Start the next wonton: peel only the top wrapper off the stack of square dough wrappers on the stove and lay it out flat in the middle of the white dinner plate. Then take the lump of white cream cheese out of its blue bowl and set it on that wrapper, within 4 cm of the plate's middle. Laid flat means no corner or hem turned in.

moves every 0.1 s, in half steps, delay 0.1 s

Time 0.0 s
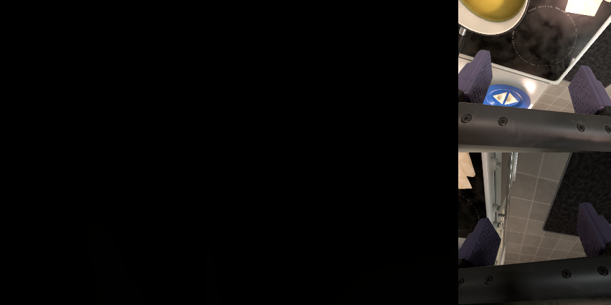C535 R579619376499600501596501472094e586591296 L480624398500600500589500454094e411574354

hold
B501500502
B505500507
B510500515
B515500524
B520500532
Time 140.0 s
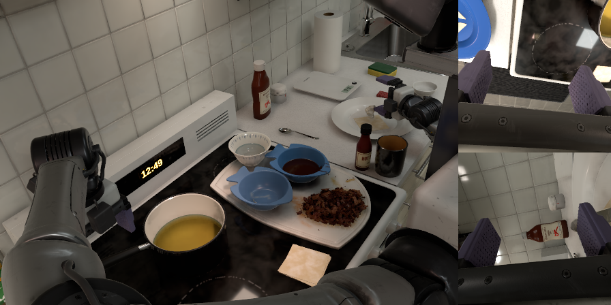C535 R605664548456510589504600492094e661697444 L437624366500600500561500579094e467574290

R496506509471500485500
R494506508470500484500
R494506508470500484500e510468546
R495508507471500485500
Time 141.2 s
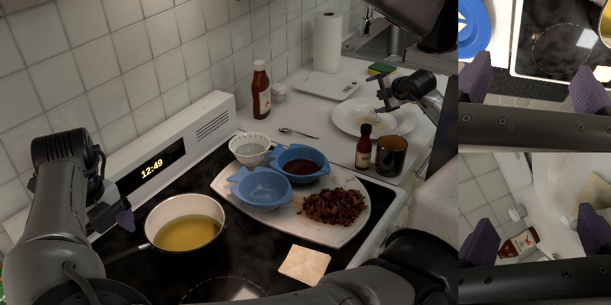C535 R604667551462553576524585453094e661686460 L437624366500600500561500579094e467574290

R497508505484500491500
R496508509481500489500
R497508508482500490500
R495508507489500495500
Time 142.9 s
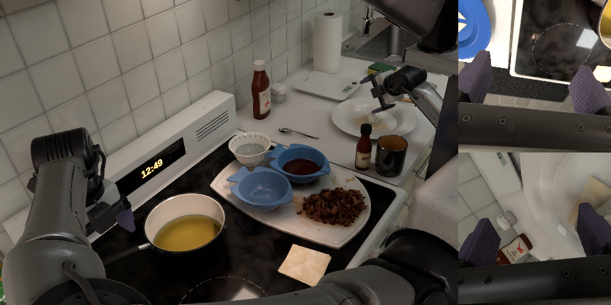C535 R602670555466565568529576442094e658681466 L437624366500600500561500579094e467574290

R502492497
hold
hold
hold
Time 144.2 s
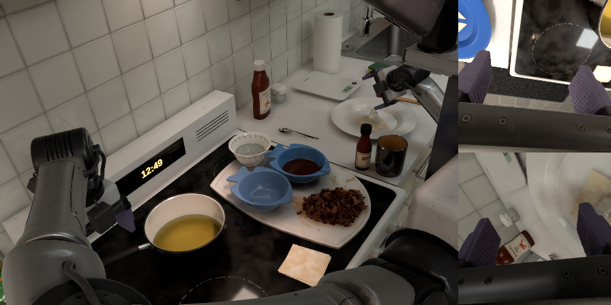C535 R602666553466565568529576442094e659681467 L437624366500600500561500579094e467574290

hold
hold
hold
hold
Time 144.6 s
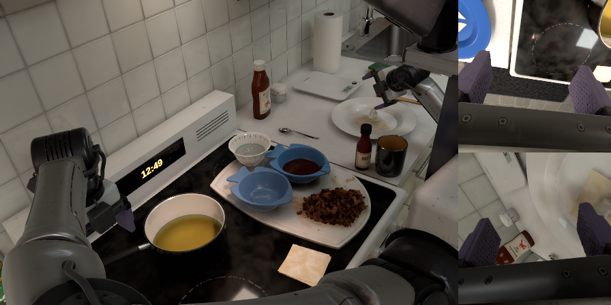C535 R602666553466565568529576442094e659681467 L437624366500600500561500579094e467574290

hold
hold
hold
hold
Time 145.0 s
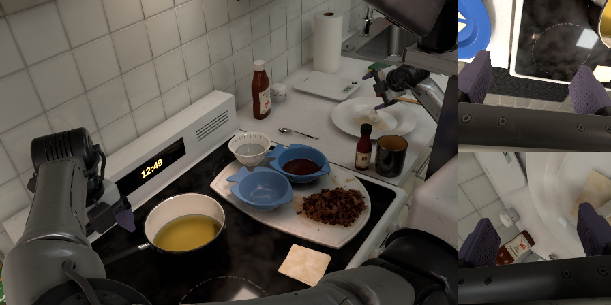C535 R602666553466565568529576442094e659681467 L437624366500600500561500579094e467574290

hold
hold
hold
hold
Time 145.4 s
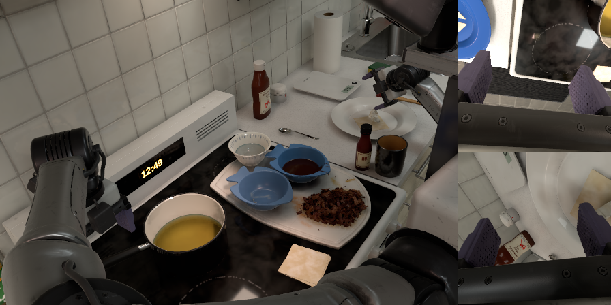C535 R602666553466565568529576442094e659681467 L437624366500600500561500579094e467574290

hold
hold
hold
hold
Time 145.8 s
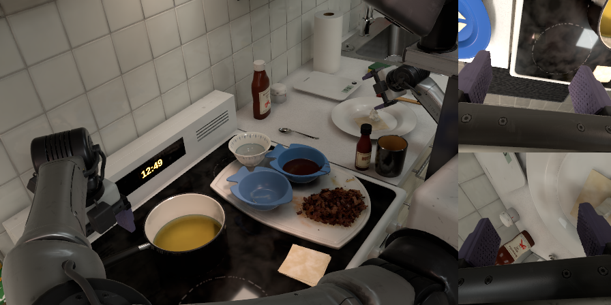C535 R602666553466565568529576442094e659681467 L437624366500600500561500579094e467574290

hold
hold
hold
hold
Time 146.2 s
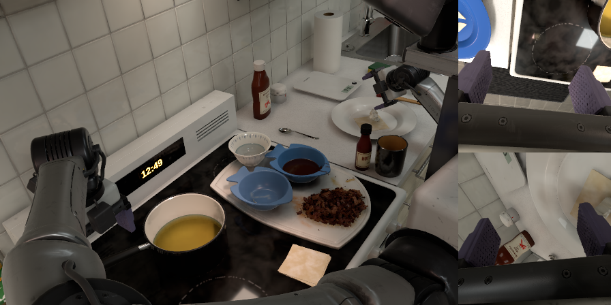C535 R602666553466565568529576442094e659681467 L437624366500600500561500579094e467574290

hold
hold
hold
hold
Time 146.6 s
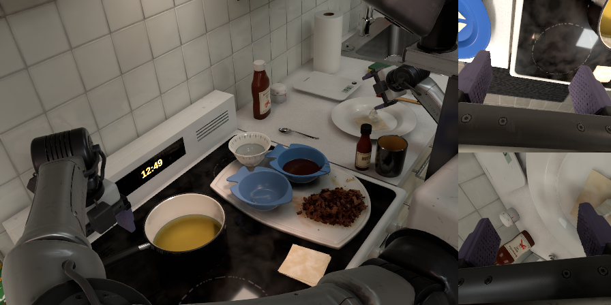C535 R602666553466565568529576442094e659681467 L437624366500600500561500579094e467574290

hold
hold
hold
hold
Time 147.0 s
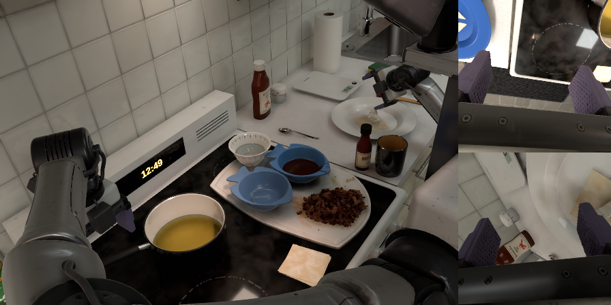C535 R602666553466565568529576442094e659681467 L437624366500600500561500579094e467574290

hold
hold
hold
hold
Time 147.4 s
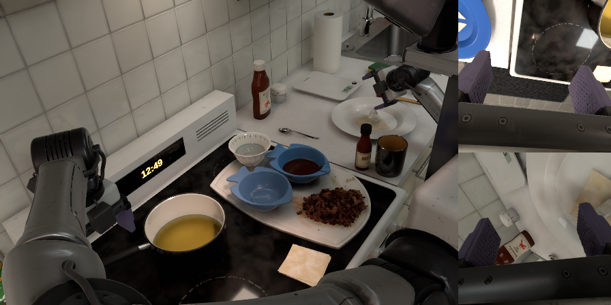C535 R602666553466565568529576442094e659681467 L437624366500600500561500579094e467574290

hold
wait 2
R500496500
R502494501
R506494502
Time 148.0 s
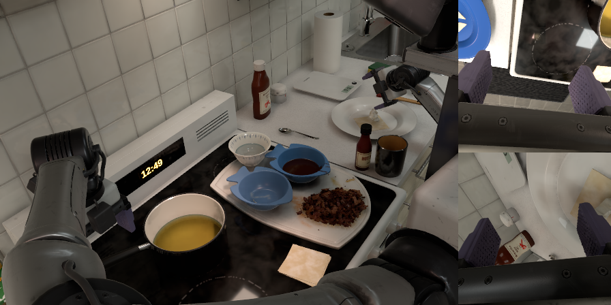C535 R602665553466565568529576442094e659680467 L437624366500600500561500579094e467574290

R513496502
R516498501
R516500501
R516500501
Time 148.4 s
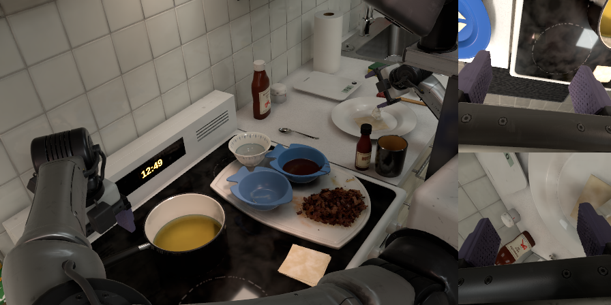C535 R605665554466565568529576442094e660680467 L437624366500600500561500579094e467574290

R516500501
R518500502
R516502501
R509506501
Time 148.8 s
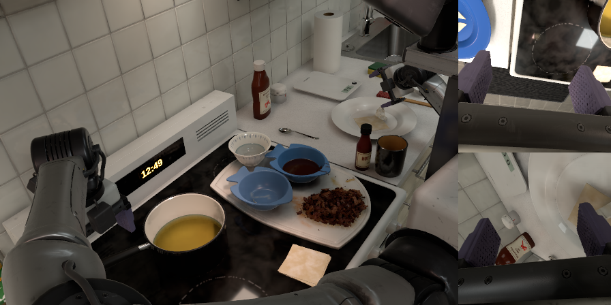C535 R609665554466565568529576442094e663680466 L437624366500600500561500579094e467574290

R500510500
R498510499
hold
hold
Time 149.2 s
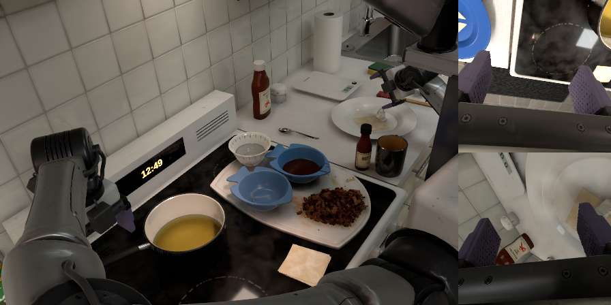C535 R609666554466565568529576442094e663680465 L437624366500600500561500579094e467574290

hold
hold
R506498502
R513496502
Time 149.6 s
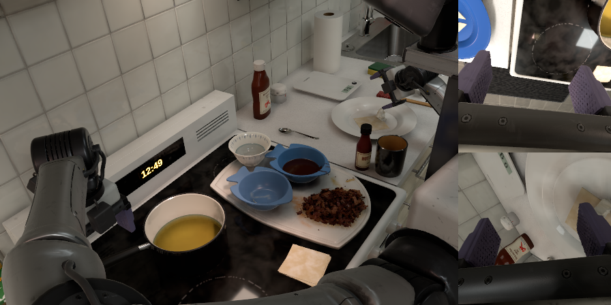C535 R609666554466565568529576442094e663680465 L437624366500600500561500579094e467574290

R513496502
R506482502
R499410502
R498326503
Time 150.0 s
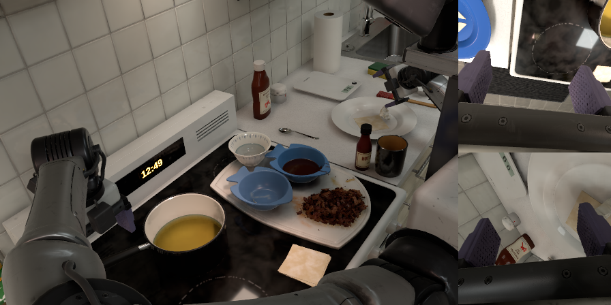C535 R611660554466565568529576442094e664677468 L437624366500600500561500579094e467574290

R499282504e490376593
R503344502e499398565
R504436498
hold
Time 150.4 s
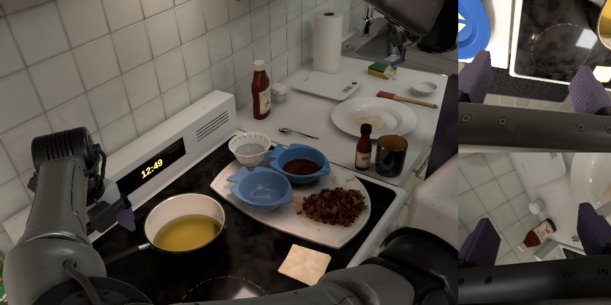C535 R611628555466565568529576442094e663658481 L437624367500600500561500579094e467574290

hold
hold
hold
hold
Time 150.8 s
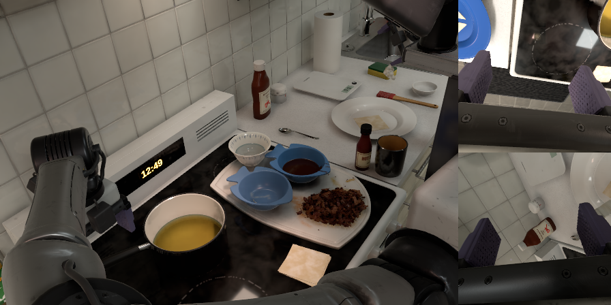C535 R611629554466565568529576442094e663659481 L437624366500600500561500579094e467574290

hold
hold
hold
hold
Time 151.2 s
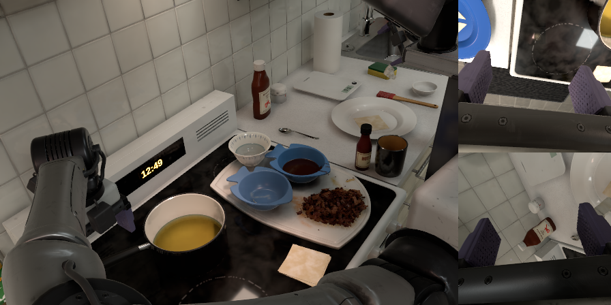C535 R611629554466565568529576442094e663659481 L437624366500600500561500579094e467574290

hold
hold
hold
hold
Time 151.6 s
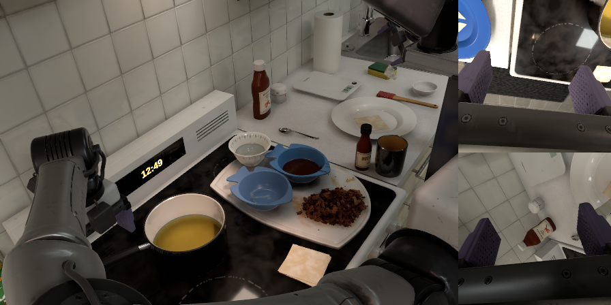C535 R611629554466565568529576442094e663659481 L437624366500600500561500579094e467574290

hold
hold
hold
hold
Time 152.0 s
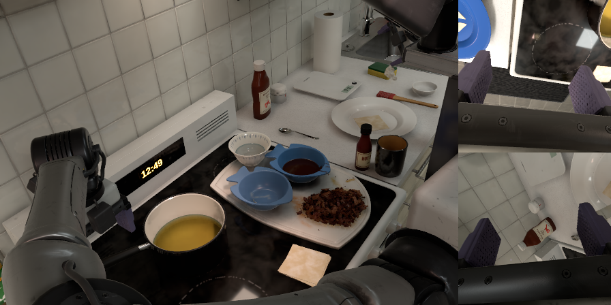C535 R611629554466565568529576442094e663659481 L437624366500600500561500579094e467574290

hold
hold
hold
hold
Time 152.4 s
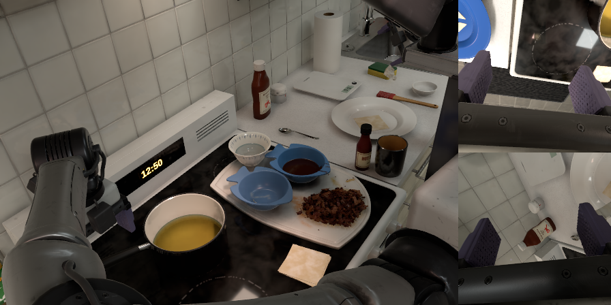C535 R611629554466565568529576442094e663659481 L437624366500600500561500579094e467574290

hold
hold
hold
hold
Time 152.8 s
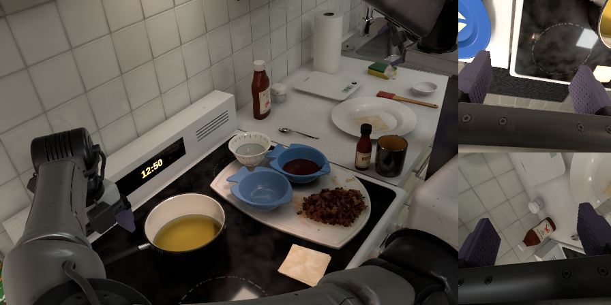C535 R611629554466565568529576442094e663659481 L437624366500600500561500579094e467574290

R497522493494506498460
R495548487491512496460
R490572479489516495460
R490582476487518494500e515526479
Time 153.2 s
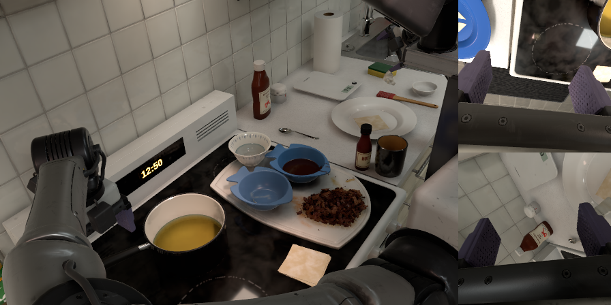C535 R610637552472569567526572436087e663662479 L437624366500600500561500579094e467574290

R488588475486518495460e522518479
R489586473486520495460e527510482
R489584473486520495460e523508484
R489582473485518497460e520502489
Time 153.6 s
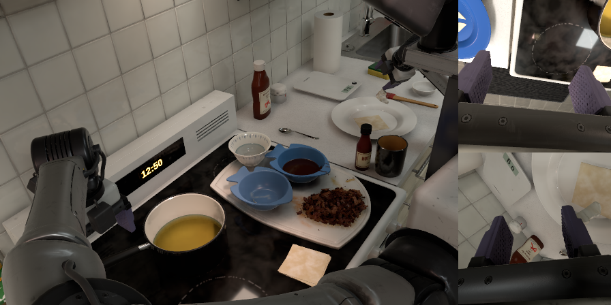C535 R608655547484576563519565426051e668665475 L437624366500600500561500579094e467574290

R489574478485516497460e515498493
R491566482485516497460e501506496
R492552487485512497467e489510498
R492542490484510499500e491502503
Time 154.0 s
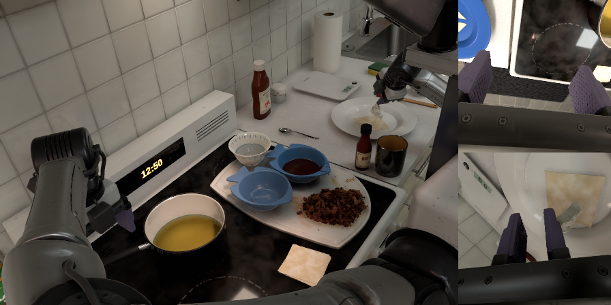C535 R606669543492583556512556418015e669667474 L437624366500600500561500579094e467574290

R495528494482508498500e498486511
R498520499481506496500e494486513
R500514500478502497500e485490514
R498512499472500498500e485482519
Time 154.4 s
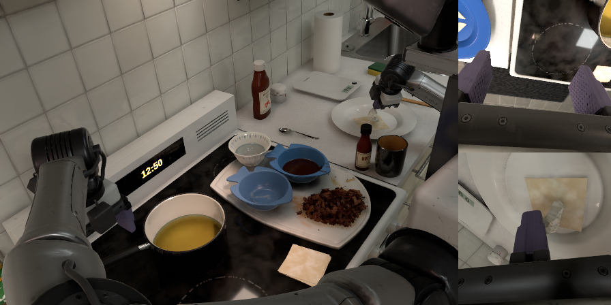C535 R605674542496590544509544411000e667664476 L437624366500600500561500579094e467574290

R499508502468500497500e486470524
R501504503468500497500e485466526
R500504500466500496500e483468525
R500504500466500496500e481468524
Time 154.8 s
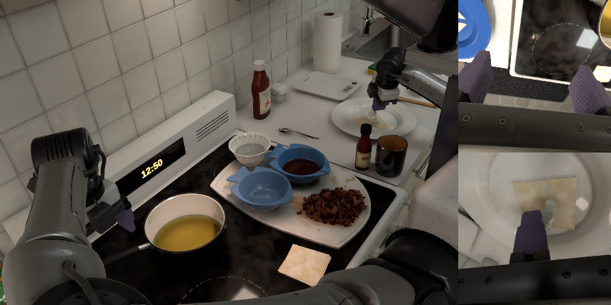C535 R605675542498597523510523403000e664658481 L437624366500600500561500579094e467574290

R500504500472500498500
R500502500479500498500e487482513
R501502498488500499500
R502500501496500499500
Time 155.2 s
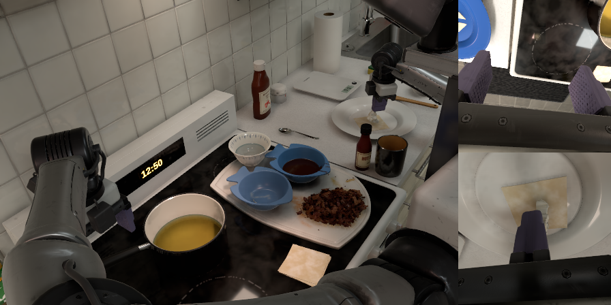C535 R605676542499600507510507401000e661654484 L437624366500600500561500579094e467574290

R500500500
hold
hold
hold
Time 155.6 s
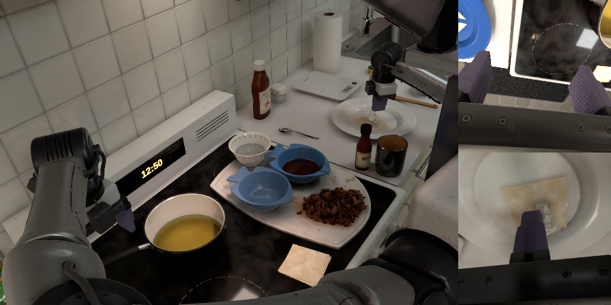C535 R605676542499600507510507401000e661654484 L437624366500600500561500579094e467574290

hold
hold
hold
hold
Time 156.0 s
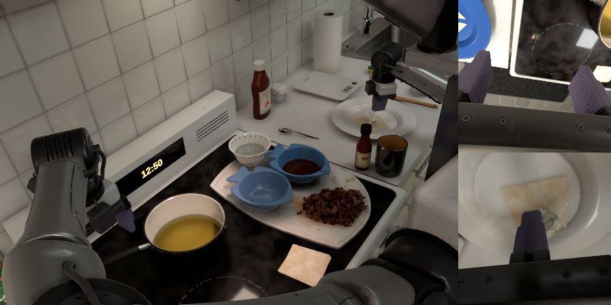C535 R605676542499600507510507401000e661654484 L437624366500600500561500579094e467574290

hold
hold
hold
hold
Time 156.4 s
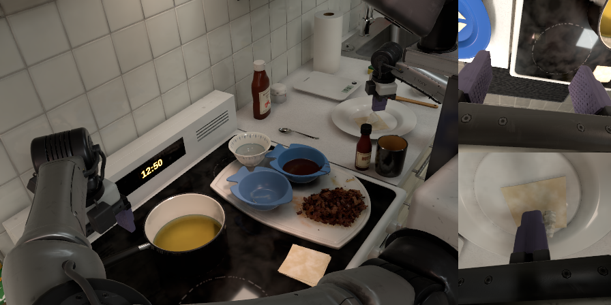C535 R605676542499600507510507401000e661654484 L437624366500600500561500579094e467574290

hold
hold
hold
hold
